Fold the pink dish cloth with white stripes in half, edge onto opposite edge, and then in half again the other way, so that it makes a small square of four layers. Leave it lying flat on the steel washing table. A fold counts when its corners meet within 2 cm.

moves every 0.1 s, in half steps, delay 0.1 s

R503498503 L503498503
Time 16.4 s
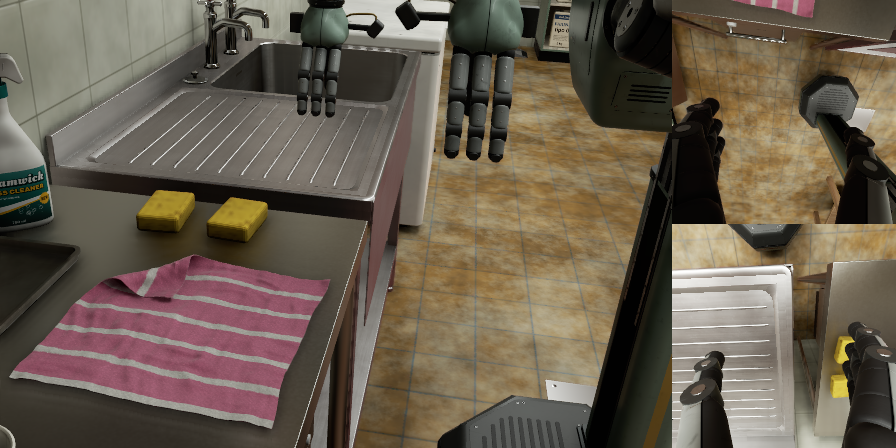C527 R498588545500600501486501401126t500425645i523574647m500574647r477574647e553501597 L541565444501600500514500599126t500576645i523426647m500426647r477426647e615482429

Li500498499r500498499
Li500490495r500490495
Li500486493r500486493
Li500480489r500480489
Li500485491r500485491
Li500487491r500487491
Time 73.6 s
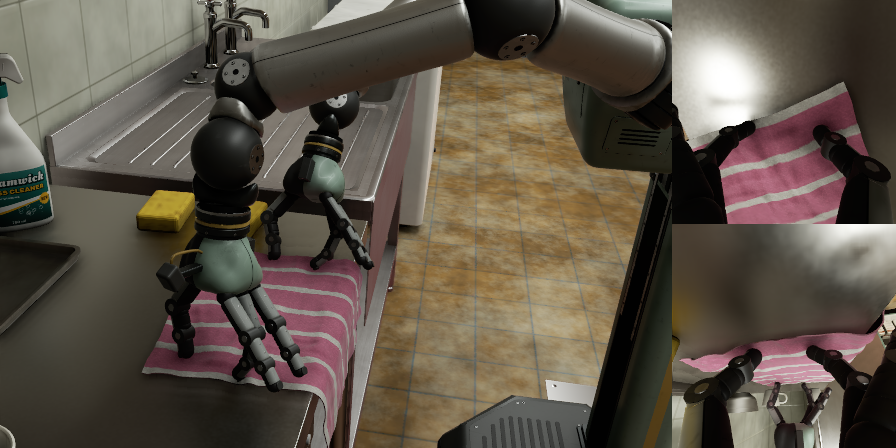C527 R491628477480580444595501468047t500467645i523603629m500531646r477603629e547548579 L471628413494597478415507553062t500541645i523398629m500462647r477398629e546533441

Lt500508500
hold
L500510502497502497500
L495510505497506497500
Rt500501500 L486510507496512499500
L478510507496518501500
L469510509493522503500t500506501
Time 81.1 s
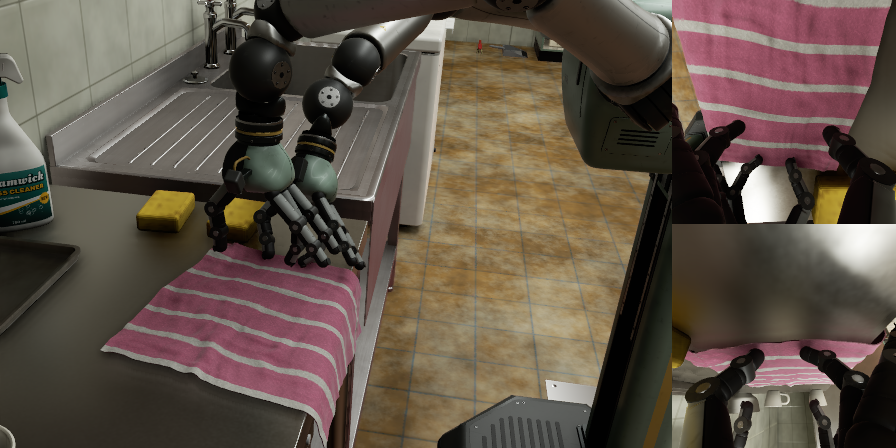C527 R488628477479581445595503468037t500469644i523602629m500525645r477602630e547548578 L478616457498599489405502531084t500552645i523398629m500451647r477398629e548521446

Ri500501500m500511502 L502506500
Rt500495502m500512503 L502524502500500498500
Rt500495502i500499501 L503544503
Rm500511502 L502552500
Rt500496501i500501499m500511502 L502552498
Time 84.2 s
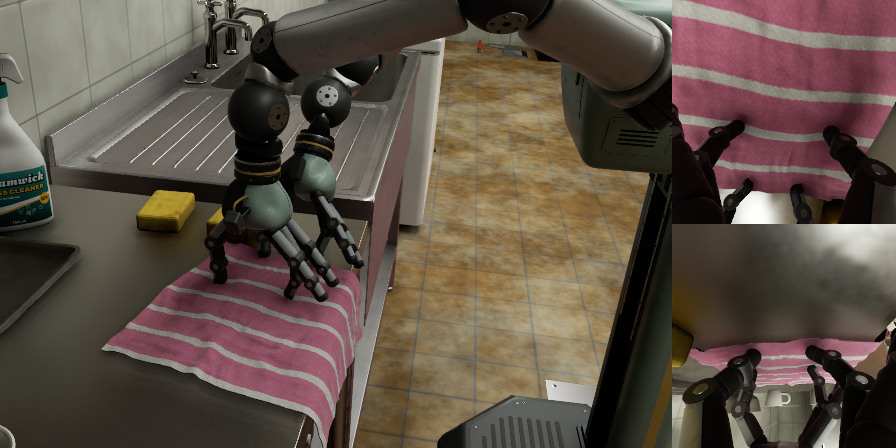C527 R487628478479580444595502468047t500466645i523603629m500531647r477602629e547548578 L478629456499600490405502531084t500552645i523398629m500450647r477398629e546527445

L502506500512500494500
L502508498512500494500
hold
hold
L502508500500500498500t500499501m500501500
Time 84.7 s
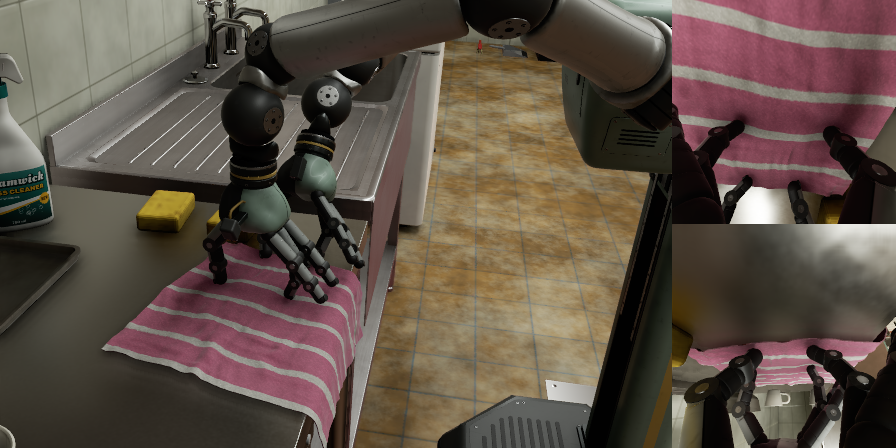C527 R488628478479580444595502467046t500468645i523603629m500532647r477602629e547548578 L478629456501600497405502531085t500552645i523398629m500450647r477398629e546528444

Rm500504501
hold
L504510501
Rm500503501 Lm500502500
hold
R507496504t500496500m500508501
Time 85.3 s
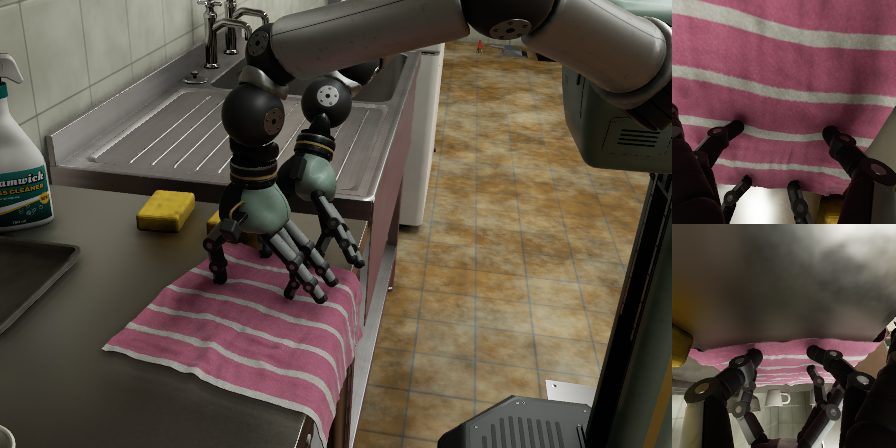C527 R488628478479580444595502467046t500468645i523603629m500532647r477602629e547548578 L478629456501600497405501531085t500552645i523398629m500449646r477398629e546528444

R514486511t500492500m500512500
R516472518t500489500m500514500 Lm500503501
R520462521m500505499
R520464521m500500499
R515472516
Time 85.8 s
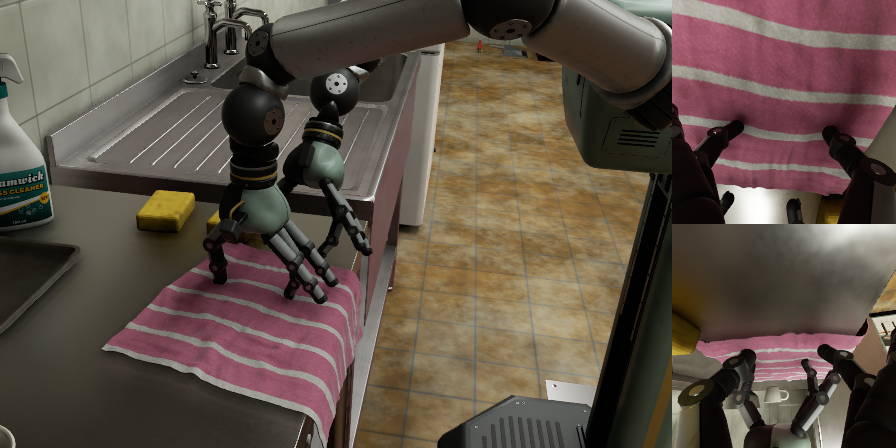C527 R492622481479581445595503468068t500458645i523603629m500544647r477602629e546541585 L478629456501600497405501531085t500551645i523398629m500449646r477398629e546528444

R508486508
R503494503
Lm500504501
hold
hold
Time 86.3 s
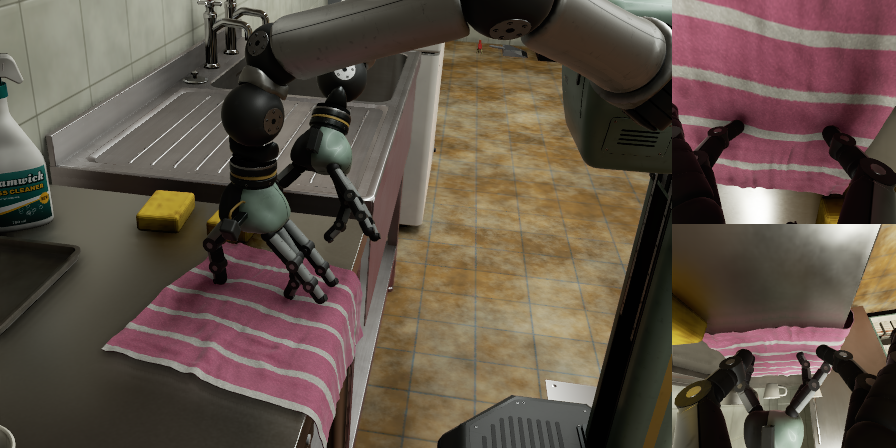C527 R493619483479581445595502468068t500457645i523603629m500542646r477602629e546540587 L478629456501600497405502531084t500552645i523398629m500449647r477398629e546528444

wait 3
R500500500
Lm500504500
hold
R502500502 Lm500504500
hold
L500508502
L495508505
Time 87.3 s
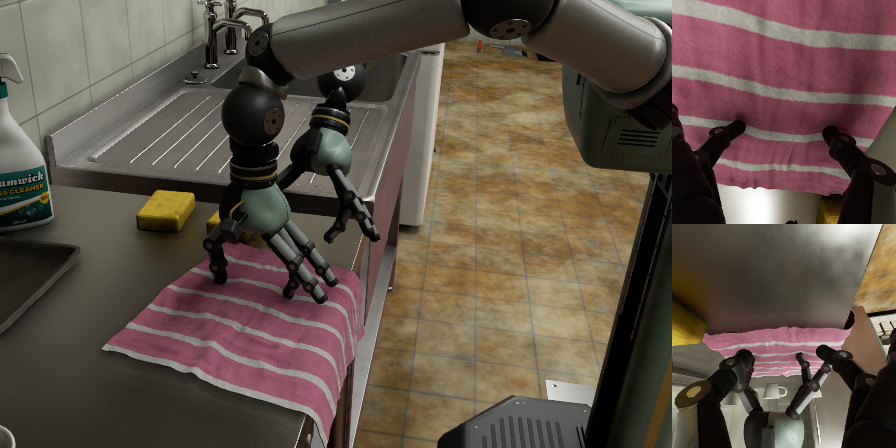C527 R493620483479581445595502468068t500457645i523603629m500542646r477602629e546540587 L478629456501600497405502531083t500552645i523398629m500451646r477398629e546528444

L488508506
L486508507t500501500
L486510507m500502501
L488508508
L486508507m500502501
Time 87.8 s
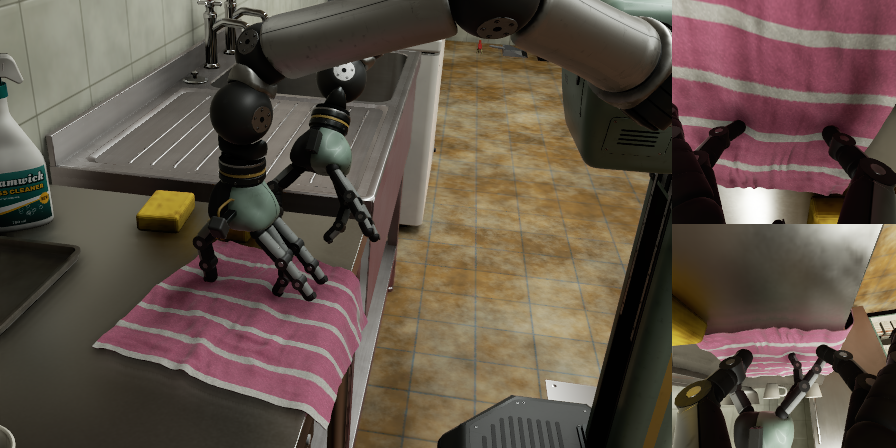C527 R493620483479581445595502468068t500457645i523603629m500542646r477602629e546540587 L473629458501600497405502531084t500551645i523398629m500450647r477398629e543529448

L486510507t500501500
L486510507500498498500
L486510507
L486508507
L488508506
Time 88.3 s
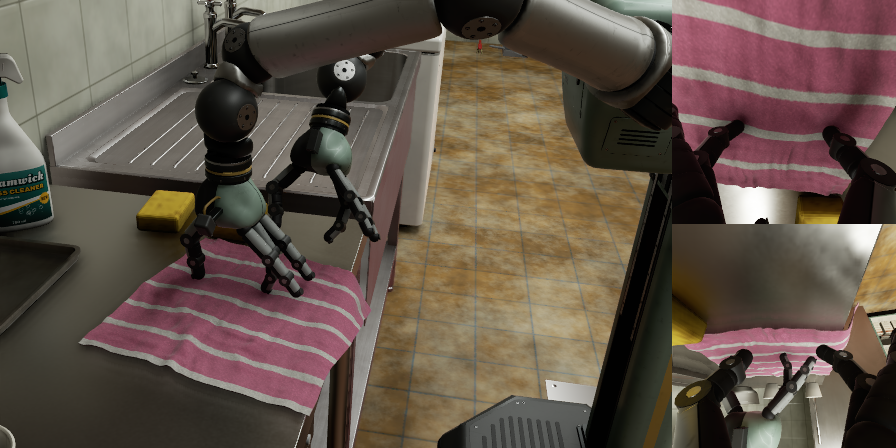C527 R493620483479581445595502468068t500457645i523603629m500542646r477602629e546540587 L469629459501600498405502530085t500552645i523398629m500449647r477398629e540530452

L493508505
Lm500504500
L502510502
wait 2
L504508501498498498500
L506508499498496498500
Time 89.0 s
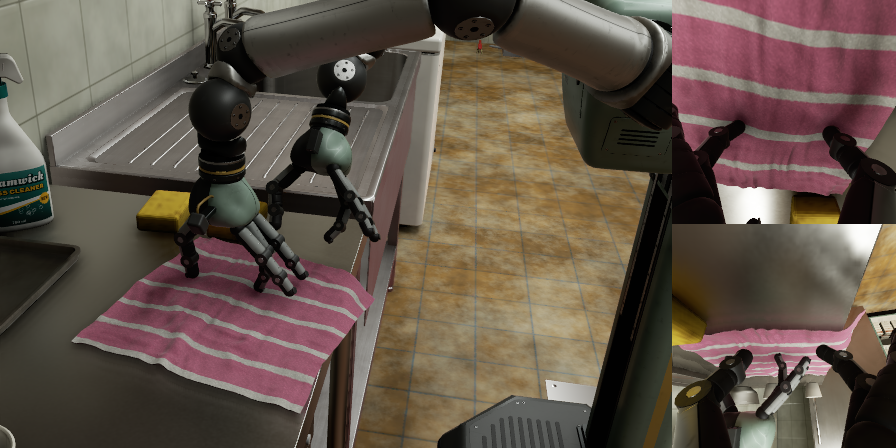C527 R493620483479581445595502468068t500457645i523603629m500542646r477602629e546540587 L467629460501600498405502530083t500552645i523398629m500450646r477398629e539531455

L509508496500492498500
L512508492500488498500
L514508493498488498500m500500501
L514508493498490498500
L512508494t500498501m500497501
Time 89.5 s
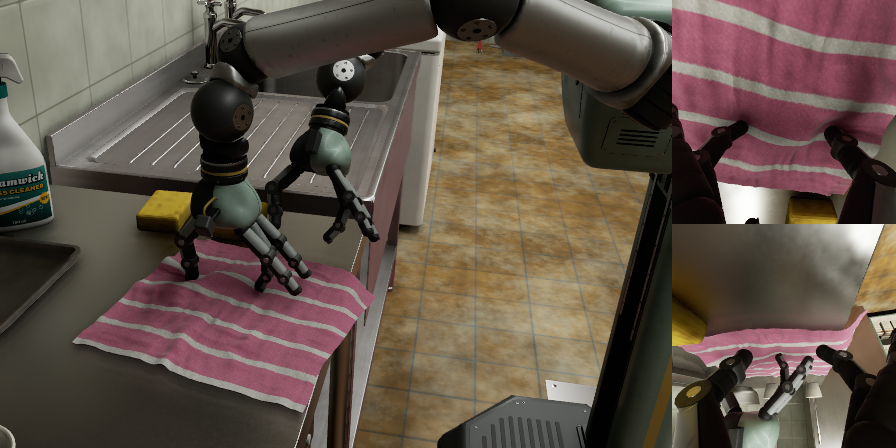C527 R493620483479581445595502468068t500457645i523603629m500542646r477602629e546540587 L469629459501600497402502522082t500554645i523398629m500454646r477398629e540530453

L509508496500496498500t500497501m500496501
L507508497
Lt500496500m500496500
Lt500496500m500496500
Lt500496500
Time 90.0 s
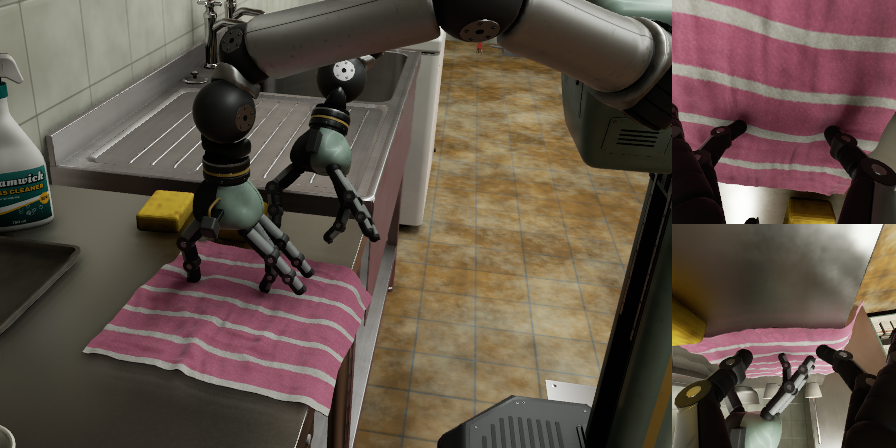C527 R493620483479581445595502468068t500457645i523603629m500542646r477602629e546540587 L469629458502600498402502520084t500554645i523398629m500452647r477398629e540530452

Lt500496500
Lm500498500
Lt500496500
hold
L508500500t500495500m500503500
L512484503498502498500t500493500m500507500
L523474507498506500500t500490500m500511500
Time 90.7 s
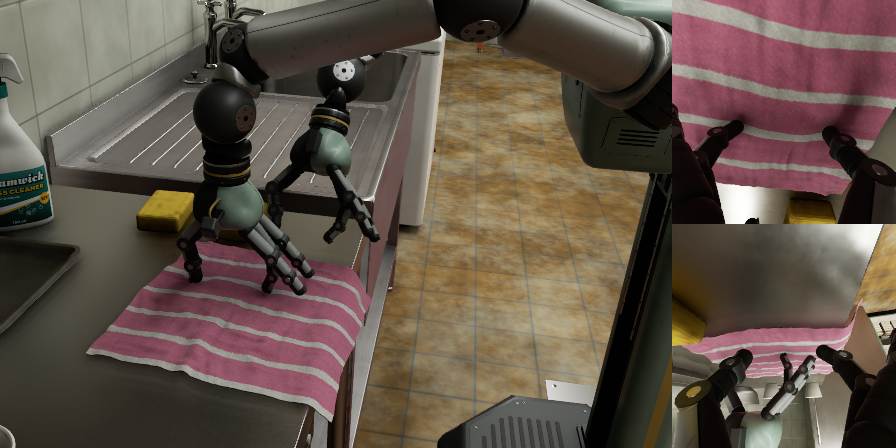C527 R493620483479581445595502468068t500457645i523603629m500542646r477602629e546540587 L470629458502600498402502520082t500550644i523398629m500450647r477398629e541530452

L537472517498508500500t500496501m500509500
L543478518500506500500t500482498i500505504m500529495r500505504
L535486516500504500500t500504500i500499500m500501500r500499500
L522494511t500502500m500497501
Lt500503501
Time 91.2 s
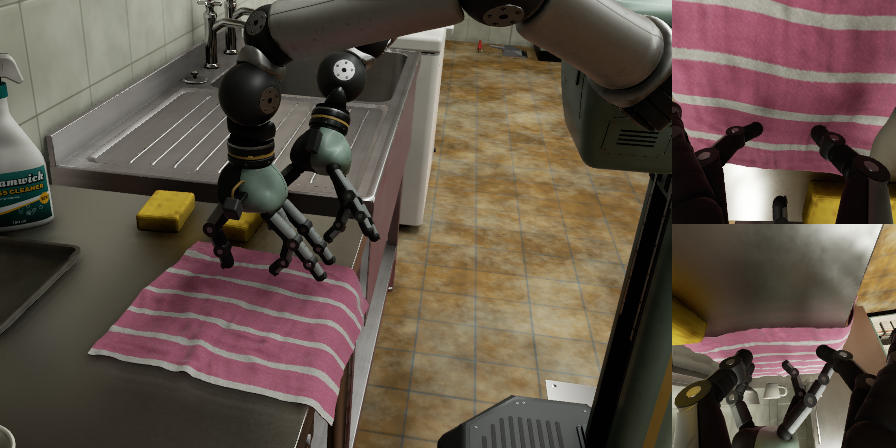C527 R493619483479581445595502468068t500457645i523603629m500542646r477602629e546540587 L478624461502600497403503525054t500540645i523399631m500468646r477399631e546524447

L503498503t500498500m500497500
Lt500498500m500499500
hold
hold
hold
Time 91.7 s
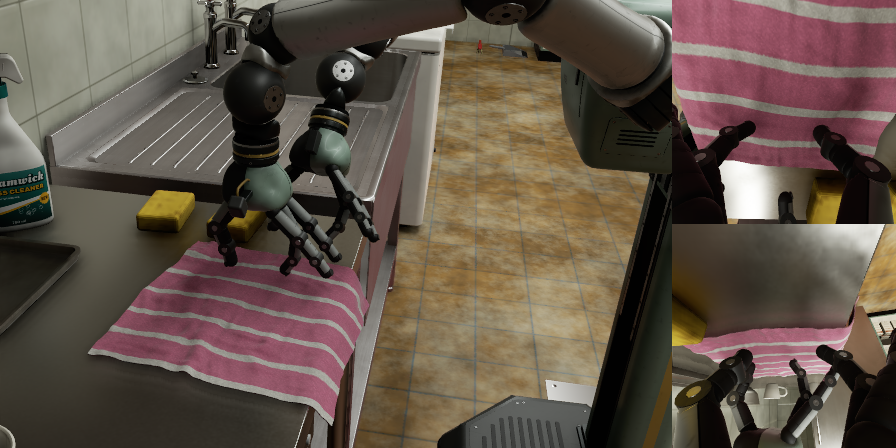C527 R493620483479581445595502468068t500457645i523603629m500542646r477602629e546540587 L478624462502600497403503525062t500541645i523398629m500461647r477398629e546524447

hold
L504498501
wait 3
L504506501
L508518500
L510526500
